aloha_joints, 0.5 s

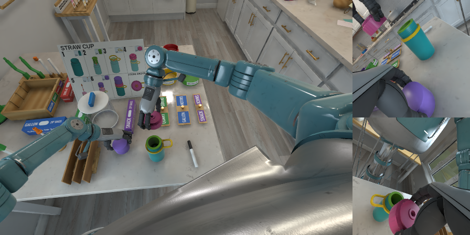R joints 60 26 -67 74 98 -87 -86, 423 -109 1077, 0 0 -100, -60 80 0, 65, tips 15 7 124, 21 87 125, 4 87 126. L joints 57 13 -90 44 113 -46 -80, 469 54 917, 0 0 -100, 0 100 0, 64, tips 15 -8 124, 21 -87 125, 4 -87 126. Torso joints 523. Base. Camera 83 -33 1569, 51 -26 -82, -46 -89 0
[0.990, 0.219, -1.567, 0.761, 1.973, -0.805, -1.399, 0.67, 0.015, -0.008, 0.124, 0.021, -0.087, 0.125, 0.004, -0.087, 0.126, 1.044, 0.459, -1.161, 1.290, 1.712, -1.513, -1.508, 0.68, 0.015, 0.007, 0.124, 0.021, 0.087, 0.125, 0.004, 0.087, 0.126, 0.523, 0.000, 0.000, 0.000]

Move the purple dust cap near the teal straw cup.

[1.045, 0.288, -1.594, 0.919, 1.936, -0.797, -1.220, 1.00, 0.015, 0.009, 0.123, 0.021, -0.103, 0.125, 0.004, -0.102, 0.125, 1.052, 0.314, -1.281, 1.295, 1.668, -1.731, -1.862, 0.52, 0.016, 0.032, 0.122, 0.020, 0.069, 0.123, 0.005, 0.079, 0.124, 0.523, 0.000, 0.000, 0.000]
